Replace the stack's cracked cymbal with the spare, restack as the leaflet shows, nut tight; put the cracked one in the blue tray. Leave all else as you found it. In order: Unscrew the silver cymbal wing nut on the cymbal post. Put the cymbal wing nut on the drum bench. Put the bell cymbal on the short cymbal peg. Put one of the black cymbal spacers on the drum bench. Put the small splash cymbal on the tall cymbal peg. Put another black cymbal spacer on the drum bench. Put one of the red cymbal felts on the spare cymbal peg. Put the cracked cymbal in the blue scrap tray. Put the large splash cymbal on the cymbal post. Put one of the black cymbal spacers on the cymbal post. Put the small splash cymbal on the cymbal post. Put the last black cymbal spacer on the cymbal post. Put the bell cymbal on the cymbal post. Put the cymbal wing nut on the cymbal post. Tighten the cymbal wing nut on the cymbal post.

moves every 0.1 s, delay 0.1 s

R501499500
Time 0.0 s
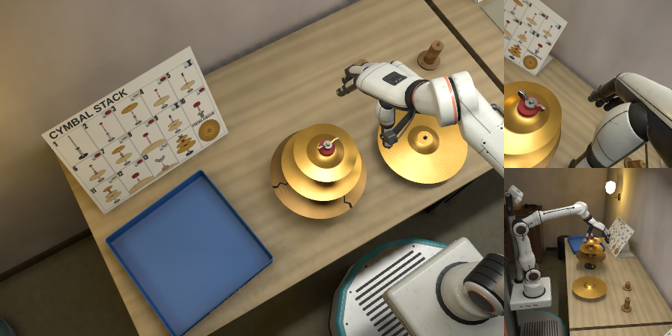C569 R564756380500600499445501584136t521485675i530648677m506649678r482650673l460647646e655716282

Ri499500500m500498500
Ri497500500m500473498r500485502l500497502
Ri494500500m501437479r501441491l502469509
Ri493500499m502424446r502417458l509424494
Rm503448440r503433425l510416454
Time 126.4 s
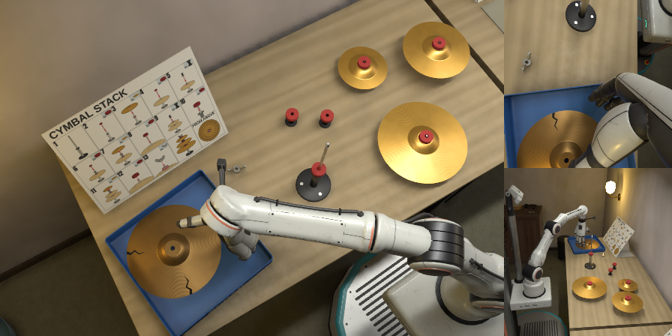C569 R474801324440579506579561497136t521485675i530649677m506650678r483650672l460646646e588738300

R501497500
hold
hold
R513494505500500501500t500505501i500490501m500494500r500493500l500496502
R526488510t500510501i500484501m500489500r500488500l500491505
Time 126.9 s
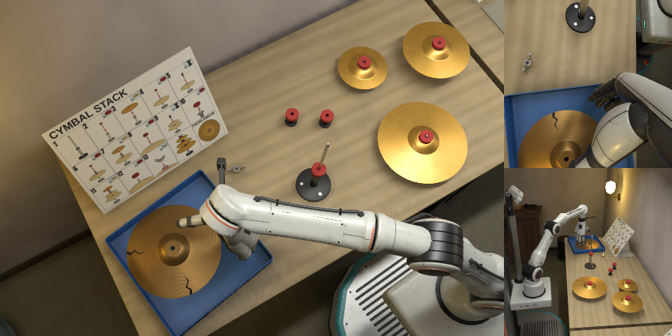C569 R474800324440580507580561497136t521485675i530648677m506649678r483650672l460646646e588738300

R538480515500499502500t500514501i500485501m500488500r500487500l500490505
R545478517500499502500t500513500i500487500m500488500r500487500l500490504
R549476519500500502500t500512500i500487500m500488500r500487500l501491504
R548477519501500501500t500512500i500488500m500488500r500487500l500492503
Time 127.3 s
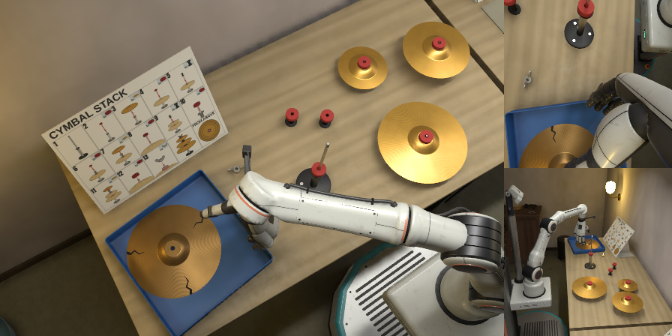C569 R488793330437577506577564498111t522500677i530629678m506635678r483634672l460634652e605726299

R548477519501500500500t500512500i500487500m500488500r500487500l500490501
R548477520500500500500t500511500i500488500m500488500r500488500l500489500
R548476520500500501500t500510500i500488500m500488500r500488500l500490499
R548477520501500501500t500510500i500488500m500488500r500488500l500490500
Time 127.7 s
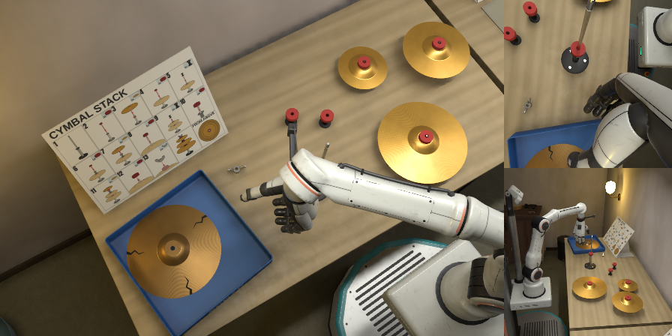C569 R509783338434575506575566499079t522515677i530612678m506619678r483617672l461619655e625718297

R548477519501500500500t500510500i500490500m500488500r500488500l500487500
R548477520500500500500t500510500i500495500m500488500r500490500l500489500
R547477520500500501500t500510500i500498500m500495500r500496500l500495500
R547477520501500501500t500503500i500499500m500496500r500498500l500498500
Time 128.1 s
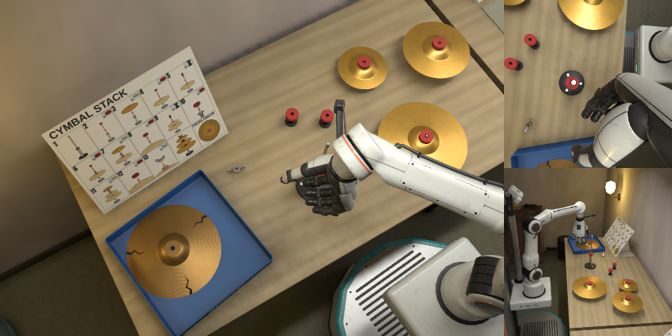C569 R529773346431572506572569500052t522527677i530599678m506603678r483601672l461604655e642715292

R548477520501500501500t500504500
R547477520i500498500
R548477520500501501500t500509498i500495499m500497499
R547477520500500501500t500502500i500499500m500499500
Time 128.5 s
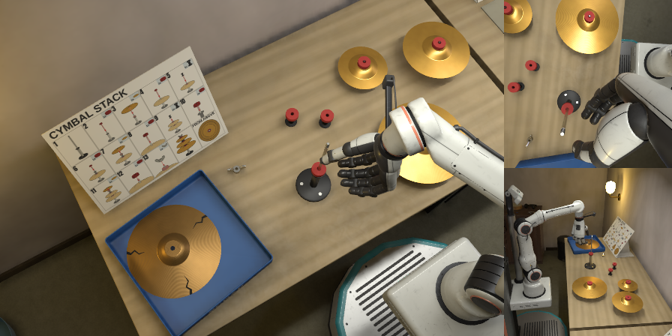C569 R550763354429570506570571501044t522533677i530598678m506599678r483599672l461602655e654715285

R548478521501500501500t500499500i500502500
R548480522501500501500
R550484522501500501500
R550489522501500502500
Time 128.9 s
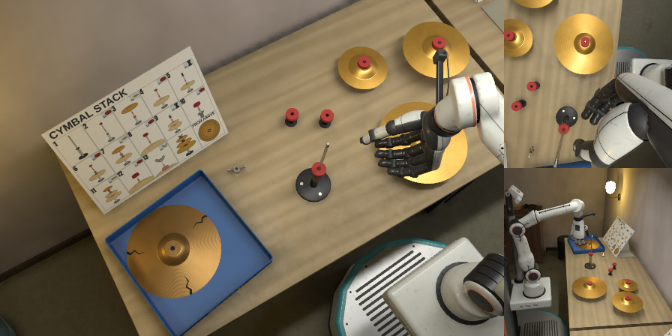C569 R571753363426567506567574502041t522535676i530598678m506598678r483599672l461602655e658717277

R551494522501500502500
R552499522501500501500
R551505522500500502500
R550512522500500502500
